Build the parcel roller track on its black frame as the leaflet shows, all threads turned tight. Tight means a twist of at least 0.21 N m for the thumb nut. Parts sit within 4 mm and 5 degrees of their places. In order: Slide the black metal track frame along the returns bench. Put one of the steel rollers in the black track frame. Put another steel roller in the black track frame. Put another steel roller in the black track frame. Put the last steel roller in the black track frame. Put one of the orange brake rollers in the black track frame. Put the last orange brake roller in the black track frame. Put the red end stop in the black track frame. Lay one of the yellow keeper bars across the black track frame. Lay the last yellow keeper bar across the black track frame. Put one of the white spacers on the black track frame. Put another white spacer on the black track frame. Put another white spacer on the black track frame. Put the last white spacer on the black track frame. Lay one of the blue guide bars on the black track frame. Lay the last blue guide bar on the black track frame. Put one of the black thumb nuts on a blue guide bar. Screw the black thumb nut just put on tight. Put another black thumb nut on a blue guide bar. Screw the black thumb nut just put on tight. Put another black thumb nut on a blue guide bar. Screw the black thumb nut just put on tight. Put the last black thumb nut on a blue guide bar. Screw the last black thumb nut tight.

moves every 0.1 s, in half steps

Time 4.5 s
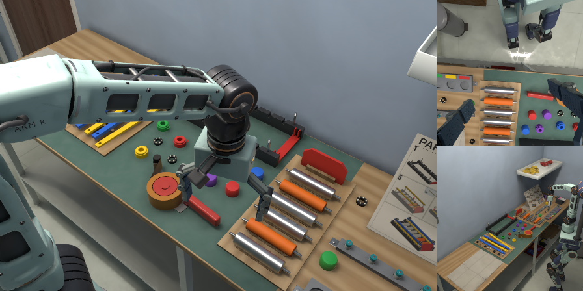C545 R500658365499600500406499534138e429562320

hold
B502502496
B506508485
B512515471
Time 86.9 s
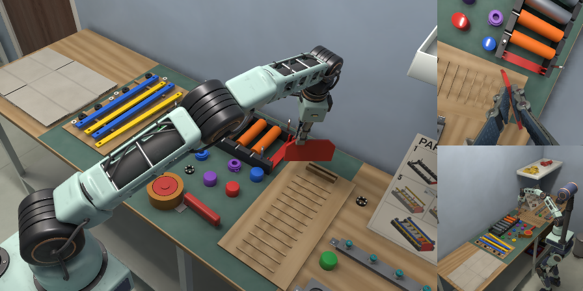C545 R560692452499599516499484599007e495611384

R468490495498464502500
R470494499500464502500
R468494505502462502500
R468494507502462502500
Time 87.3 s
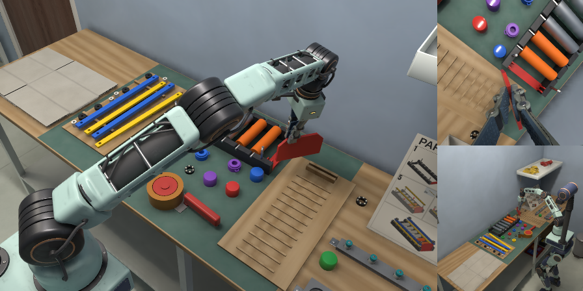C545 R553691452493598516471483594007e495609381

R468494507500462502500
R474494511502464502500
R481496519502464502500
R491498524502464502500
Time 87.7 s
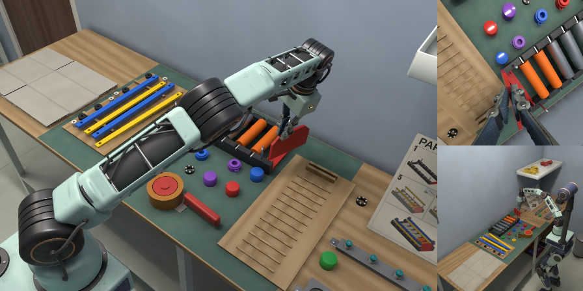C545 R548690455488598515447481582007e495610382

R497500530504464502500
R501502532504464502500
R503506530504468502500
R503514524504474502500
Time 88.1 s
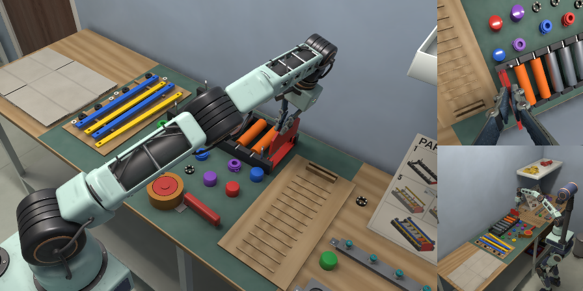C545 R549690461482597514428477566007e496620391

R502520516504482500500
R502520508
R500514502
R500508500500500500500
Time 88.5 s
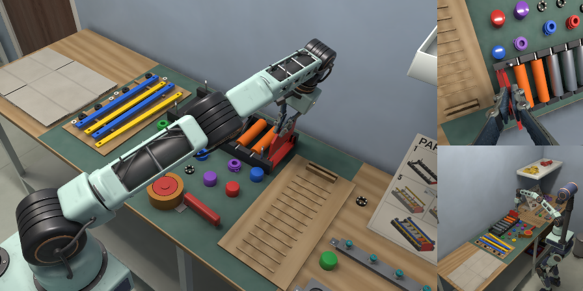C545 R549694463482597514424477561007e496625394

hold
hold
hold
R500500500500500498500
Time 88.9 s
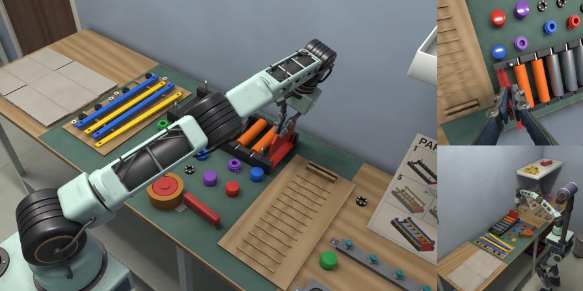C545 R549695463482597514424477561007e496626394

R500504500500500496500
R500508502500500496500
R498512502500500496500
R498516502
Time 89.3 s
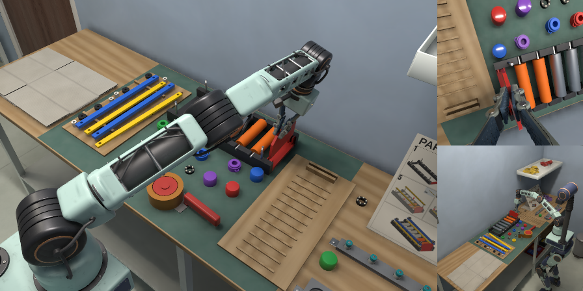C545 R548697463484598514424479561007e496623393

R500518500
R502522500
R500528500
R500530500
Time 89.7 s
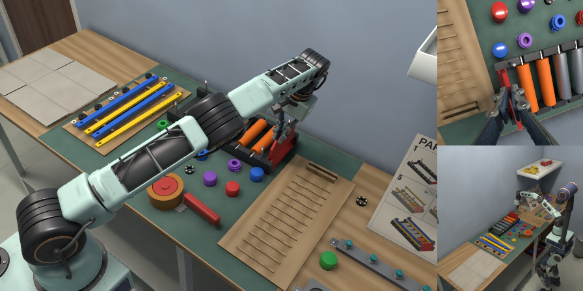C545 R549702463485598514424479561007e497624392

R500528500
R500520500
R500508500e506506496
hold
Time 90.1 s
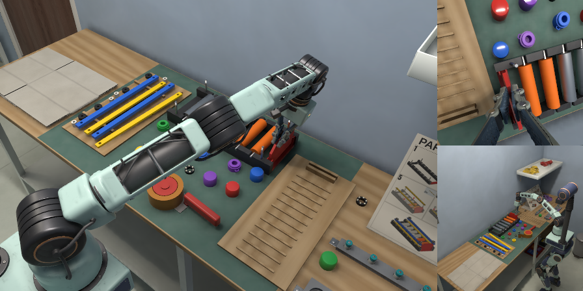C545 R549706463485598514424479561007e498626392

hold
hold
R500502500500500500513
hold
hold
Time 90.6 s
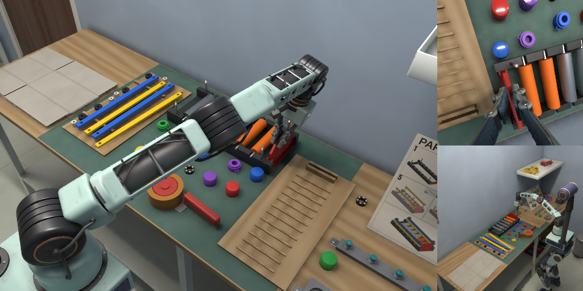C545 R549706463484598514424479561016e498627392

hold
hold
hold
R502490500
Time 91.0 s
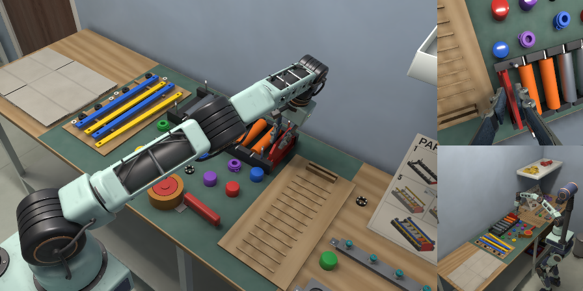C545 R549706463484598514424479561020e498626392

R500480498
R488470500498500498500
R472466503496500496507
R444468510496500492500
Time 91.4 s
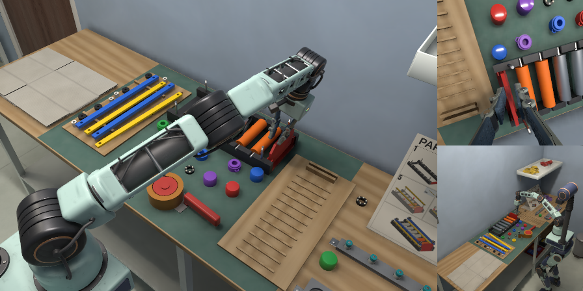C545 R546700463486598512423481561020e496621391

R422476514494500490500
R405480519492500490500
R397486525490500490500
R393490525490500490500e452446513
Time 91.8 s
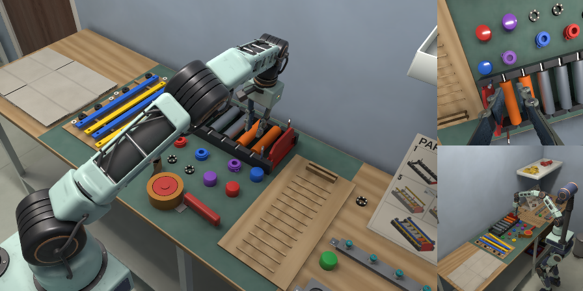C545 R526696468494600506422491562027e487604390

R391492523490500490500e451454517
R393494523490500490500e447462524
R393498525490500488500
R393500525490500488500
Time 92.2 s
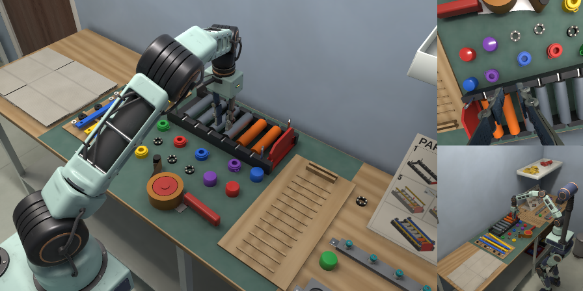C545 R502695473503600498422503563027e475595395

R391498525492500490500
R393500523492500490500
R395504523490500490500
R393510525490500490500e449506546
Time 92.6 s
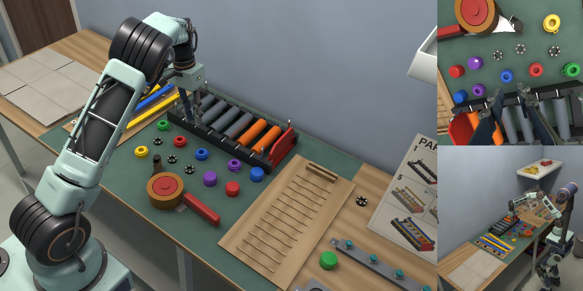C545 R479695478511599491423514562027e462591404

R391516525490500488500e449514550
R395522523490502488500
R397528523492502490500
R405528523492500490500
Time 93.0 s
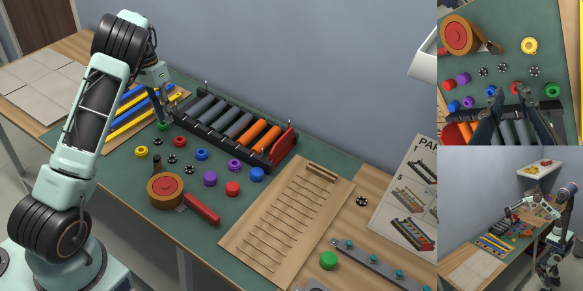C545 R456700483519597483425525561027e451596415

R415524521492500490500
R436518514494500494500
R460512507498500496500
R484504502
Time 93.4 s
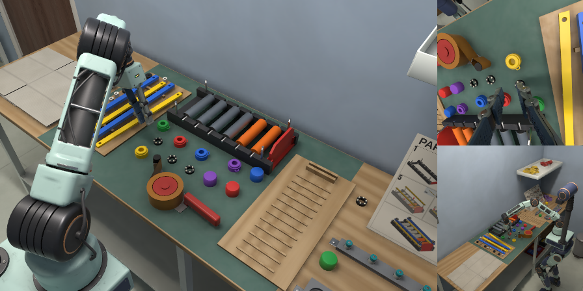C545 R442704486525594478427533560027e441601423

R494502502
hold
hold
hold
B500503500
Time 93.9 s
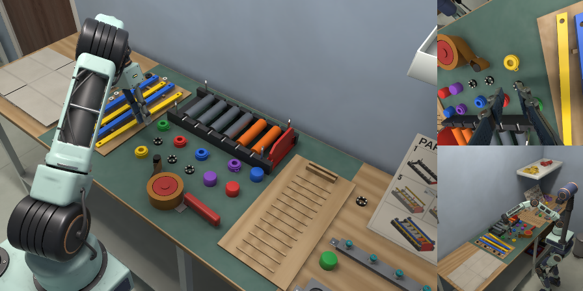C545 R441704487525595479427533560027e441602423

B500508500
B500513500
B500519500
B500524500
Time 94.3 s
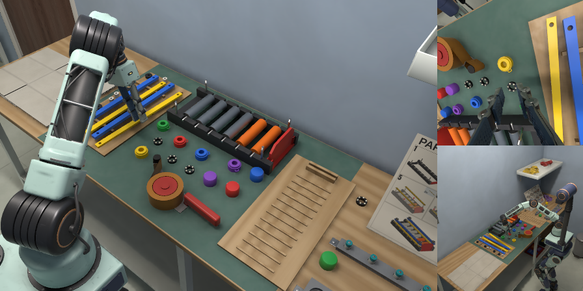C545 R436704491525595479427532560027e437601426

B500528500
R500500500 B501531500
B501533500
B501535500
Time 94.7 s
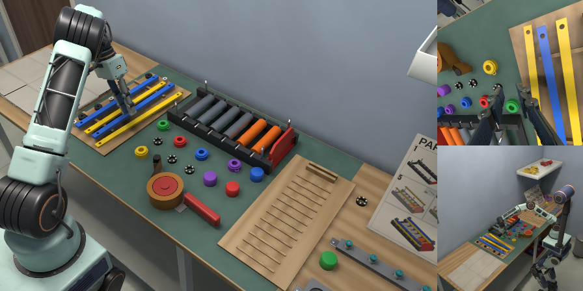C545 R425704500525595479427532560027e427601435

B500536499
B500535499
B500534500
B501532500
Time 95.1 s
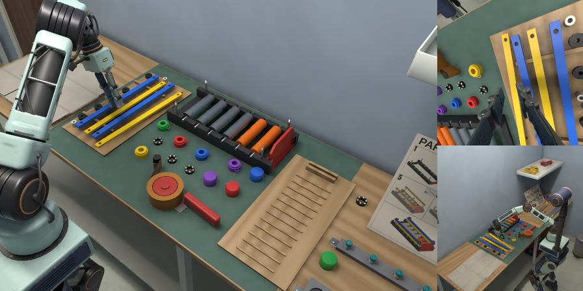C545 R414704509525595479427533560027e415601445

B501530500
B500526500
B500521500
B500515500
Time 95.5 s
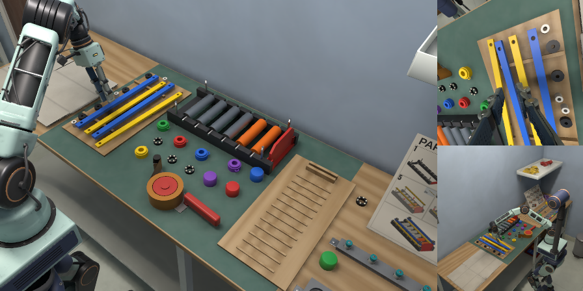C545 R405704516525595479427533560027e406601452

B500510500
B500505500
hold
hold
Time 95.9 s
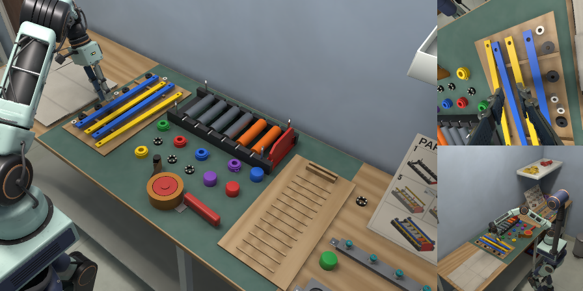C545 R404704518525595479427533560027e404601454

hold
hold
R506508508
R513516518
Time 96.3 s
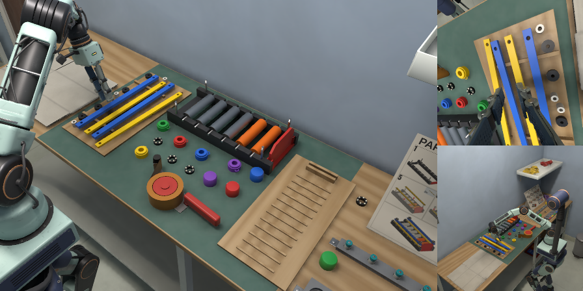C545 R405705519525595479427533560027e404602454

R521528531
R529538543
R536546551500500500500
R536546553
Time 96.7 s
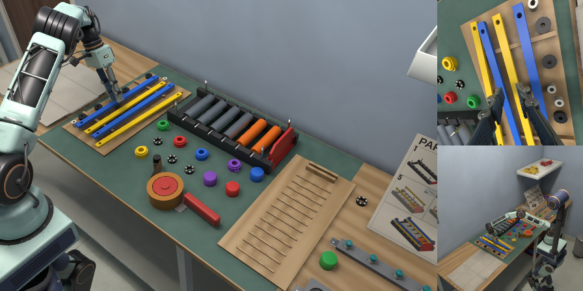C545 R412714528524594478427533560027e404614461

R531542543
R525540531
R519536517
R512528506
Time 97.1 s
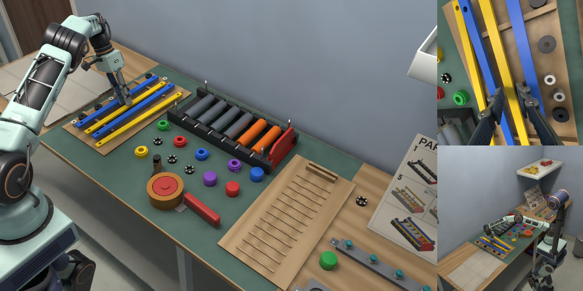C545 R417722534524594478427533560027e404626466

R506518498
R504512498
R502506500
hold
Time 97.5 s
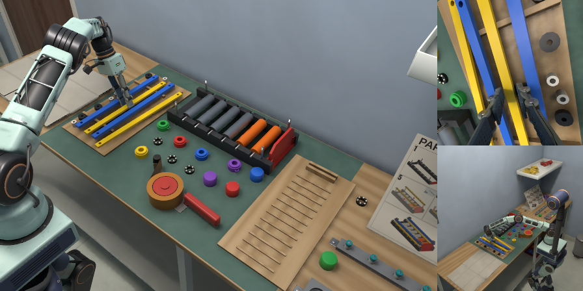C545 R417725533524595478427533560027e405627466

hold
R498500500500500500472
hold
hold
hold
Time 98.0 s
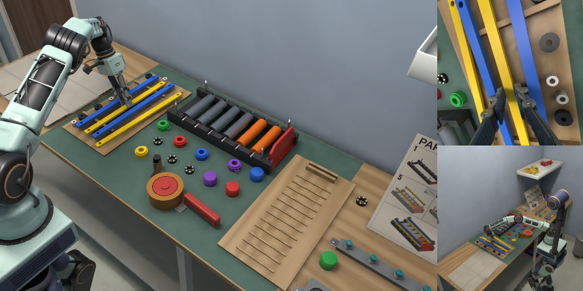C545 R417724534524595479427532560017e404627466

R502506498
hold
hold
hold
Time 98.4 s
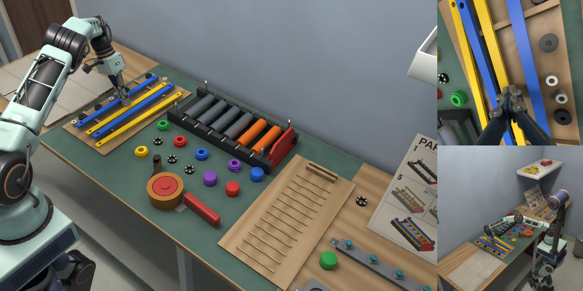C545 R417724534524595479427532560000e404627466

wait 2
R500502500
R500496500
R500490500504500506500
R504484500508502512500
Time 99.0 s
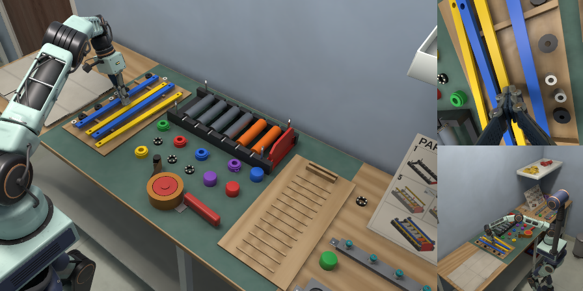C545 R417723534522596480426529561000e405625465

R510486496515502520500
R512496492519500523500
R508498494514500516500e549468469
hold
